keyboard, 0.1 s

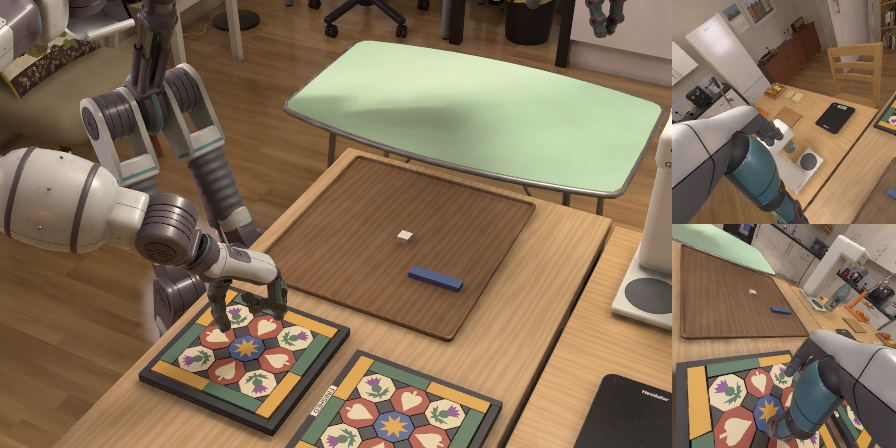R -155 1050 1167, 1 100 0, 96 -1 27, 45, tips 21 13 154, 21 103 155, 9 54 93. L 370 636 1437, 0 100 0, -65 0 76, 119, tips 22 14 152, 30 -130 154, 6 -130 154. Camera 1135, -1 59 80, 100 1 0

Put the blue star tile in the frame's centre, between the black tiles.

R> d11 r17 w13
